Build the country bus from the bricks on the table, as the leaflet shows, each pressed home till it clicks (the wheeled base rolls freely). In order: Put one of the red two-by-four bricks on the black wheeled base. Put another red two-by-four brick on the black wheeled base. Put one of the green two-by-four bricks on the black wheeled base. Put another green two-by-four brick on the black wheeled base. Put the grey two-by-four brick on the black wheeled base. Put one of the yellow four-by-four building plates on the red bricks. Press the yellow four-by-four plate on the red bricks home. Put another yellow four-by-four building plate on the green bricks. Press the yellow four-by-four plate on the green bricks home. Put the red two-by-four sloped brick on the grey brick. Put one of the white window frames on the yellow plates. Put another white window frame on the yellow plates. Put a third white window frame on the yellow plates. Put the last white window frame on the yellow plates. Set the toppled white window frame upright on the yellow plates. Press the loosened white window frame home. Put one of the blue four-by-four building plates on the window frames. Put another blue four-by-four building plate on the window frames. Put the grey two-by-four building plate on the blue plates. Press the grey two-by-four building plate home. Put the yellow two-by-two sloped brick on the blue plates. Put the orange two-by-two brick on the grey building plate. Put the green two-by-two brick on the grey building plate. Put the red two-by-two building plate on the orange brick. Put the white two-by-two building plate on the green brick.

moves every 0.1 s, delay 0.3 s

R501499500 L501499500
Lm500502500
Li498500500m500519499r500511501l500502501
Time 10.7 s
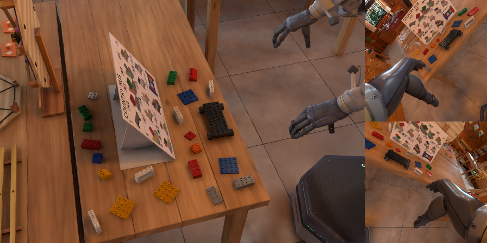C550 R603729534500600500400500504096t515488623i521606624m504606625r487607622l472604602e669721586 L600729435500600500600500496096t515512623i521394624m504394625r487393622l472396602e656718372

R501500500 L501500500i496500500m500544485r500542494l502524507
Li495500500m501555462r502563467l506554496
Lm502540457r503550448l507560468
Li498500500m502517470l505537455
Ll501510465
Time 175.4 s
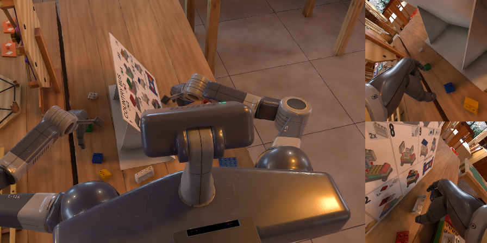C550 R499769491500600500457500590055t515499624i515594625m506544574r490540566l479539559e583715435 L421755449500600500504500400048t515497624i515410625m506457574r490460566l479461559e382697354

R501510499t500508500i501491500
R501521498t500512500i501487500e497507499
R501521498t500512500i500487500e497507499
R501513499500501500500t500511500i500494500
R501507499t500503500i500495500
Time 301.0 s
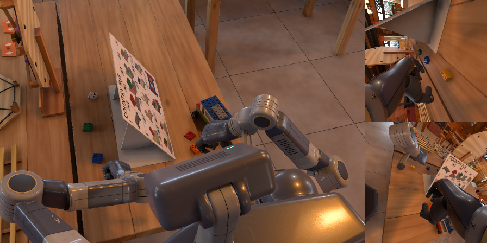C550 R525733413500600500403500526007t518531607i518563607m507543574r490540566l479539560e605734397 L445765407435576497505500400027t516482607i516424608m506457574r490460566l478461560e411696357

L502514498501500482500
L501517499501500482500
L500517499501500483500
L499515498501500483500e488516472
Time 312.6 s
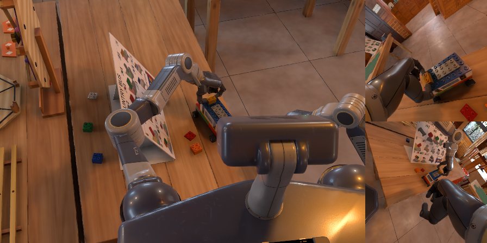C550 R582733424500600500418500558007t518531607i518563607m507543574r490540566l479539560e651734382 L527757490501600500411501454017t518476607i518433608m506455563r490457556l478459551e464706414

L499492499t499504500m500501506r500502506l500502505
L499486498t499502500i498496500m500500506r500501505l500502505
L499480498m500500506r500501503
L498478495500498500500m500501505r500502503
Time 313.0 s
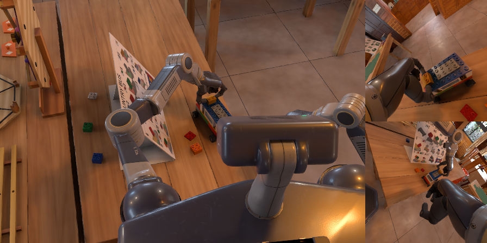C550 R582732424500600500418500558007t518531607i518563607m507543574r490540566l479539560e652734382 L528756490501600500411501454025t517481607i518428608m506455564r490457556l479459551e464706414

L497479491500496500500m500501504r500502503l501500502
L494481485500491500500r500501503
L492482480500487500500
L491484477500484500500r500499501l500500502e472481486
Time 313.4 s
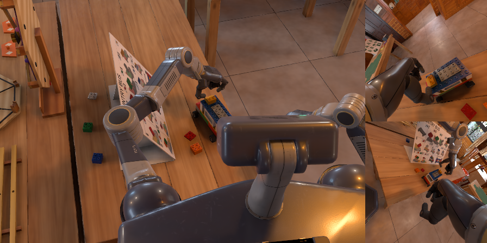C550 R582733424500600500418500558007t518531607i518563607m507543574r490540566l479539560e652734382 L527749490501600500412501453028t516483607i516424608m506456572r490460562l478461556e463702414

L491486475500483500500r500499501
L491488474500482500500r500499501
L491490474499482500500
L491493473499482500500
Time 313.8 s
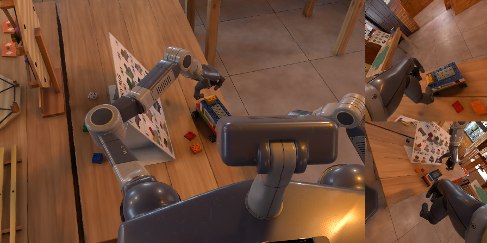C550 R582733424500600500418500558007t518531607i518563607m507543574r490540566l479539560e651734382 L524741482501600500422501438028t516483607i516424608m506457574r490461565l479461558e451696409

L490496472500482500500e486477485
L490501473500482500500e489478486
L491506474499482500500e493483489
L492513477499481500500e497489494
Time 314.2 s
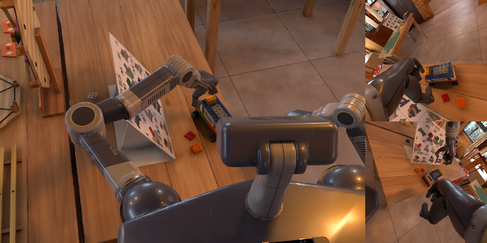C550 R582732424500600500418500558007t518531607i518563607m507543574r490540566l479539560e652734382 L520737471501600500441501419028t516483607i516424608m506457574r490460566l479461560e442687402

L493518481500481500500e501494499
L495522484500482500500e504499503
L497525487499482500500e507505508
L497527491499482500500e511509512
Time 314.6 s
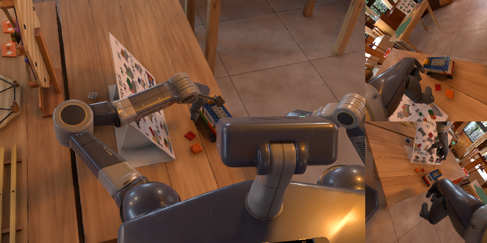C550 R582732424500600500418500558007t518531607i518563607m507543574r490540566l479539560e651734382 L516740460500600500465501406028t516483607i516424608m506457574r490460566l479461560e438679397

L498527493500482500500
L498528494500482500500
L499528495500482500500
L499528496500482501500e519516516
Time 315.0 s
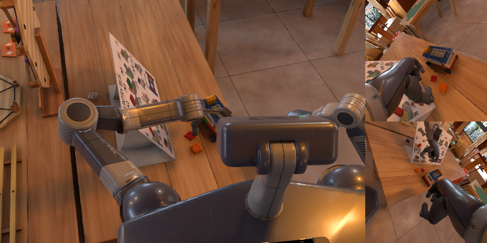C550 R582732424500600500418500558007t518531607i518563607m507543574r490540566l479539560e651734382 L515751455500600500492500400028t516483607i516424608m506457574r490460566l479461560e441680399

L499527497500482501500e520515515
L499524498500482500500
L499522498500482500500
L499518499500484500500
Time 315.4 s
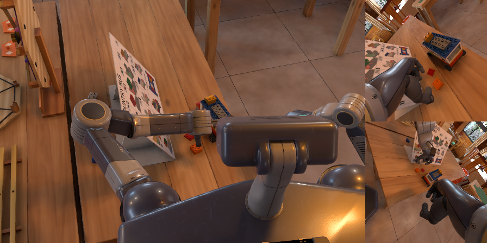C550 R582732424500600500418500558007t518531607i518563607m507543574r490540566l479539560e651734382 L514765453500600500523500403028t516483607i516424608m506457574r490460566l479461560e449689407

L500515499500488500500
L500512499500493500500
L500510499500496501500
L499505499
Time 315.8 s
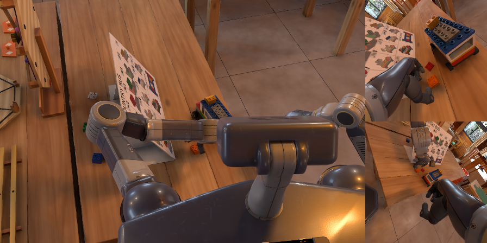C550 R582733424500600500418500558007t518531607i518563607m507543574r490540566l479539560e652734382 L514773453500600500544500410028t516483607i516424608m506457574r490460566l479461560e454695410

hold
hold
hold
L500506500t501491500i501509500e502500501
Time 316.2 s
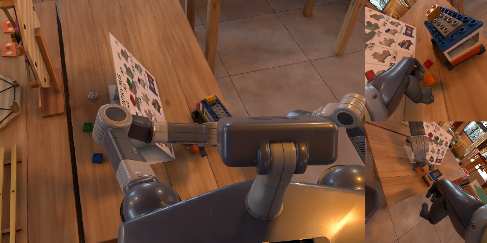C550 R582733424500600500418500558007t518531607i518563607m507543574r490540566l479539560e652734382 L514777453499600500551500414028t516483607i516424608m506457574r490460566l479461560e457699412

L500512500501501499500t501488500i501512500
L500512500t501489500i501511500
L499508499
L499505499t500503499i501503499
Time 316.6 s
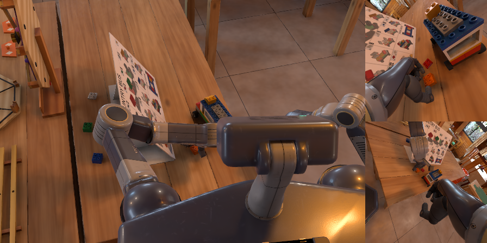C550 R582732424500600500418500558007t518531607i518563607m507543574r490540566l479539560e651734382 L514779453499600500551500414021t516479607i517429608m506457574r490460566l479461560e457699412

L499504499t500498497i502508496m500500497r500500498l500499498
Lt500492496i502513494r500500497l501500497
Lt501489497m500500497l501500497
Lt501487495i502515494m500500497r500500497l501499498
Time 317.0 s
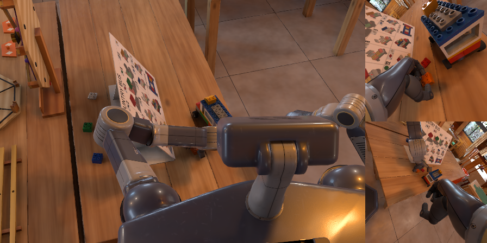C550 R582733424500600500418500558007t518531607i518563607m507543574r490540566l479539560e651734382 L514782453500600501550501414017t517477607i517433608m506457574r490460566l479461559e457700412

Lt501487495m500500497r500500497l501500498
L499499499m500500497l500500498
L499495499m500500497r500500497l500500498
L500490499
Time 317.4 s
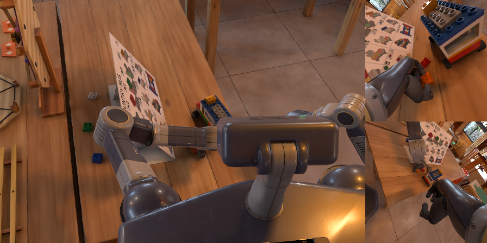C550 R582732424500600500418500558007t518531607i518563607m507543574r490540566l479539560e651734382 L514782453500600501550501413016t517476607i517434608m506456570r490460562l479460556e457701412

L500486499500502500500m500500497r500499497l500499498
L499483499500506500500
L499481499500510500500e490483495
L500478499500513500500m500499498r499499499l500499499
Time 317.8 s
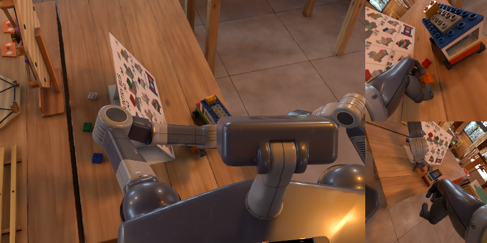C550 R582733424500600500418500558007t518531607i518563607m507543574r490540566l479539560e651734382 L514778453500600500549500413016t517476607i517434608m506456566r491460558l479460553e456699411

L500476499500517500500
L500474500500518500500
L501472500500518500500r500499499l500500499e485479488
L501471501500518500500e486478487
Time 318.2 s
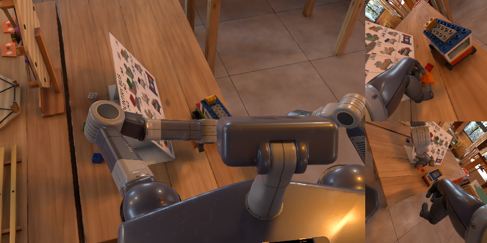C550 R582733424500600500418500558007t518531607i518563607m507543574r490540566l479539560e651734382 L514770453500600500535500406016t517476607i517434608m506456563r490459557l478459552e453693410

L502472501500519500500e485482486
L503472501500519499500e487485486
L503472502500518499500
L504473503499518500500
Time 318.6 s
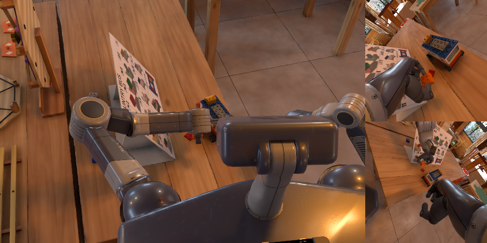C550 R582733424500600500418500558007t518531607i518563607m507543574r490540566l479539560e651734382 L515758454500600500507500400016t517476607i517434608m506455563r490458556l478459551e446684404

L505473505499518500500
L508474507500518500500e497493495
L511477509500519500500e501498500
L515483512500519500500e505504506
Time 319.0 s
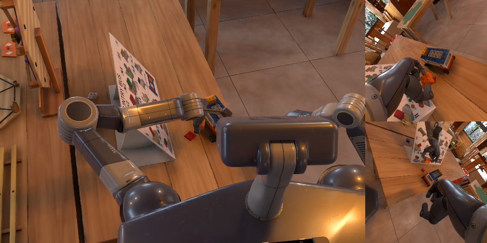C550 R582732424500600500418500558007t518531607i518563607m507543574r490540566l479539560e651734382 L517747455500600499480499402016t517476607i517434608m506455563r490458556l478459551e440678399

L518489515501518499500e509510511
L520497516501518499500e511517514
L520503516500519500500e514520516
L519508516500519500500
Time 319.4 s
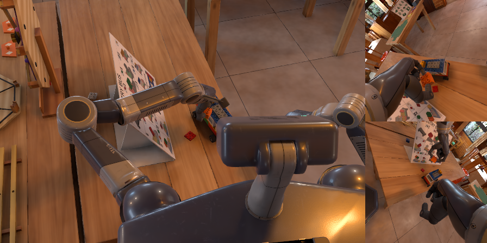C550 R582732424500600500418500558007t518531607i518563607m507543574r490540566l479539560e651734382 L522738460500600500453500412016t517476607i517434608m506455563r490458556l478459551e441677398

L518510515501518500500
L515512512501518500500
L511513509501518500500
L508513506500516500500
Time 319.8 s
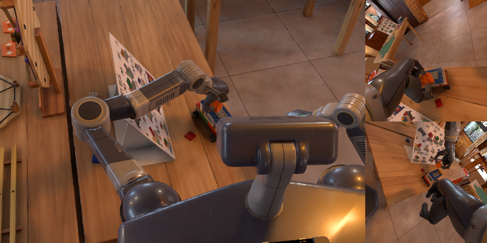C550 R582733424500600500418500558007t518531607i518563607m507543574r490540566l479539560e651734382 L531740468500600499431500428016t517476607i517434608m506455563r490458556l478459551e446685405

L505512503500514500500
L503510501501509500500e507510504
L500508500501504500500e503503502
Le502503501
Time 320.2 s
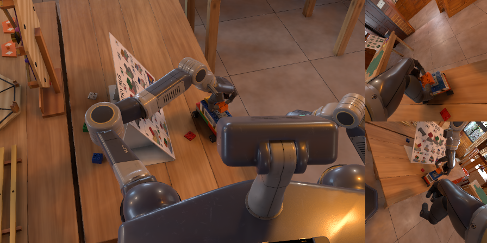C550 R582733424500600500418500558007t518531607i518563607m507543574r490540566l479539560e651734382 L536746472500600499415499448016t517476607i517434608m506455563r490458556l478459551e453695410

hold
hold
L500500499
L500500499500501499500
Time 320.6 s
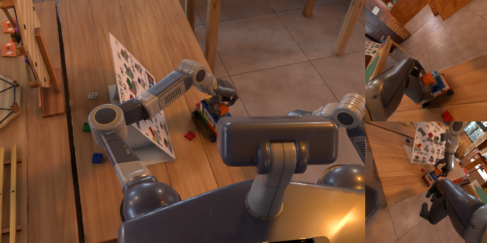C550 R582732424500600500418500558007t518531607i518563607m507543574r490540566l479539560e651734382 L536748472500600500412500453016t517476607i517434608m506455563r490458556l478459551e454698411

L500501501499503498500
L499503502498504498500
L499507500
L499509499
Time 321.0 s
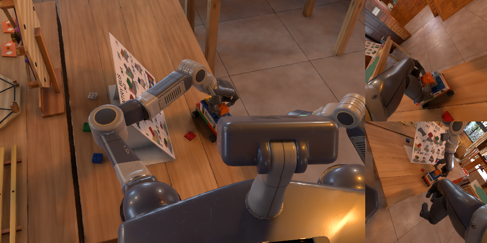C550 R582733424500600500418500558007t518531607i518563607m507543574r490540566l479539560e651734382 L537749472501600500411501454016t517476607i517434608m506455563r490458556l478459551e454698411

L499508499
L500505499
L500502499
L499501499
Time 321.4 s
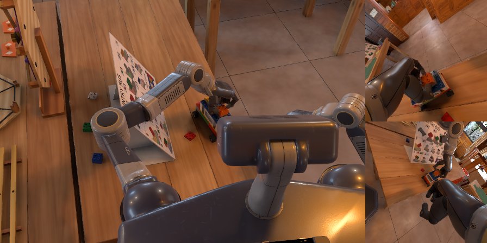C550 R582733424500600500418500558007t518531607i518563607m507543574r490540566l479539560e651734382 L537752473502600498410501457016t517476607i517434608m506455563r490458556l478459551e455702411

L499502499
L499504499
L500506499
L500509499
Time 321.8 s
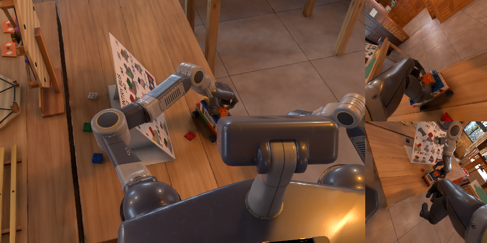C550 R582733424500600500418500558007t518531607i518563607m507543574r490540566l479539560e651734382 L537753473502600498410501457016t518476607i517434608m506455563r490458556l478459551e455703411

L500511499500500499500e500503500
L499511499e500505500
L499509499499500501500e502502501
L500508499499500503500e505502502
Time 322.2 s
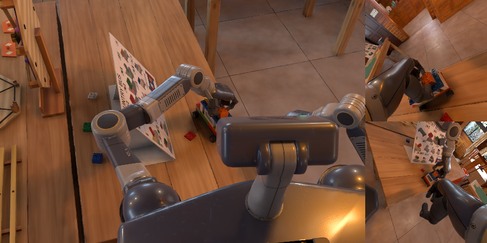C550 R582732424500600500418500558007t518531607i518563607m507543574r490540566l479539560e651734382 L537754473503600499410502456016t518476607i517434608m506455563r490458556l478459551e456704411

Le504501502
L500507498499500501500
Lt499488495r500499500
hold
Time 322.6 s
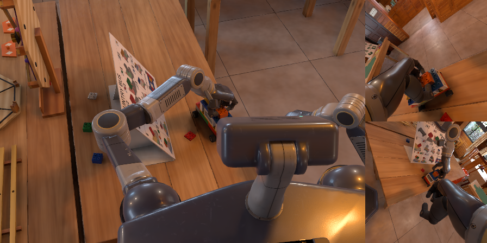C550 R582732424500600500418500558007t518531607i518563607m507543574r490540566l479539560e651734382 L536755473501600498410500456016t518476607i517434608m506455563r490458556l478459551e456703411

hold
hold
hold
L500503499t499489496i503514494
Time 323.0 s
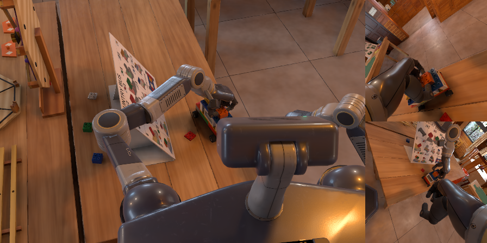C550 R582732424500600500418500558007t518531607i518563607m507543574r490540566l479539560e651734382 L537755473501600498410500456016t518476606i517434608m506455563r490457556l478459551e456703411

L500500499t499495498i501507498
L500499499t500501500i500501500
L500499498500501500500t499502500i499498500
Lt500503500i500497500
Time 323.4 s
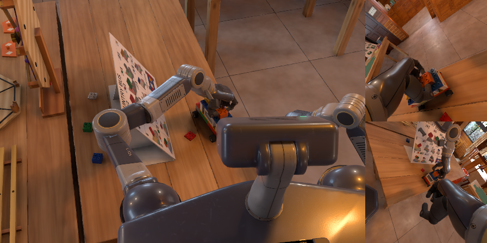C550 R582733424500600500418500558007t518531607i518563607m507543574r490540566l479539560e651734382 L536755473501600498410500456016t518476607i518434608m506455563r490457556l478459551e456703411

Lt499504500i499496500
L500497499t498507500i499491500m500501504r500501502l500501502
L500493499t498504500m500500506r500500504l501502505
L499486499m500500506r500501505l500501504
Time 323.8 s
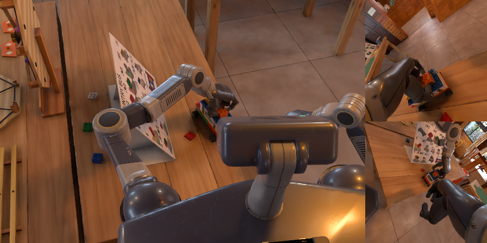C550 R582733424500600500418500558007t518531607i518563607m507543574r490540566l479539560e651734382 L537755473501600497410500457020t518478607i517431608m506455563r490457556l478459551e456703411

L498479498m500500506r500501503
L490476498m500501505r500503504l500500502
L480476498501501500500e488487495
L470477499502501501500i500501500m500500502r500501503
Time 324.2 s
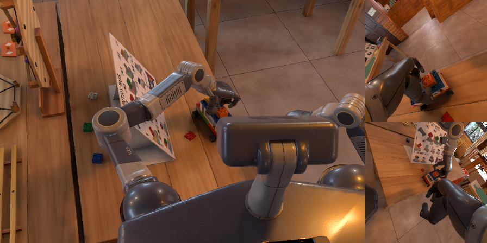C550 R582732424500600500418500558007t518531607i518563607m507543574r490540566l479539560e652734382 L536750473501600497410500457029t516483607i516423608m506456570r490458561l478460555e456700411

L465478498503502501500r500500502l500500502
L464479497503502501500
L464480496504502502500r500500501e479491485
L464480496505503503500l501500501e481491486
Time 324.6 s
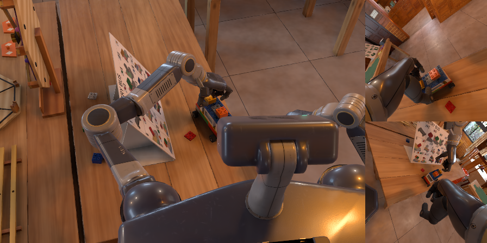C550 R582733424500600500418500558007t518531607i518563607m507543574r490540566l479539560e651734382 L525740473500600500409500458028t516483607i516424608m506457574r490460565l478460557e448696407

L464479496505503503500l501501501e482492485
L464479497504502502500e484493486
L464480497504501502500e484493484
L464479497504500502500e485493484
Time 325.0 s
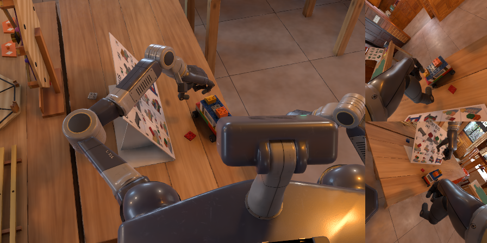C550 R582732424500600500418500558007t518531607i518563607m507543574r490540566l479539560e651734382 L511732472497600507408500462028t516483607i516424608m506456574r490460566l479460559e441693402

L464480496504500501500e486495485
L464478497504499501500e488492486
L464479497503499502500e490493487
L464480497502498502500e492494489
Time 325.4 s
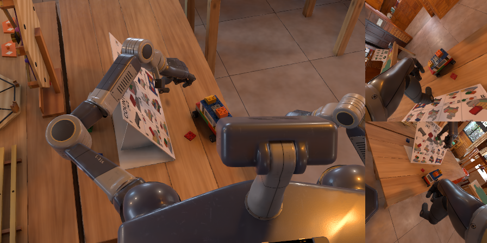C550 R582733424500600500418500558007t518531607i518563607m507543574r490540566l479539560e652734382 L495723471494599513407500463028t516483607i516424608m506456574r490460566l479461559e434690395

L464480498502497501500e492491487
L464480499502497501500
L464480499502497501500
L463481499502496501500e496501494
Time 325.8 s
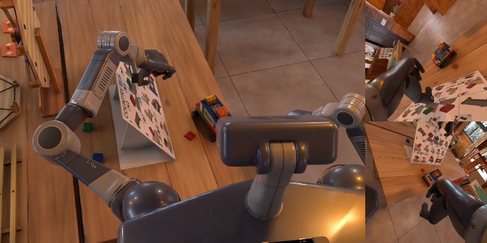C550 R582732424500600500418500558007t518531607i518563607m507543574r490540566l479539560e651734382 L479714471492598518408500461028t516483607i516424608m506456574r490460566l479461559e428687388

L462483499502495501500e497502497
L462485499501494501500e498501498
L462485500500493501500e500501500
L461489501500493500500
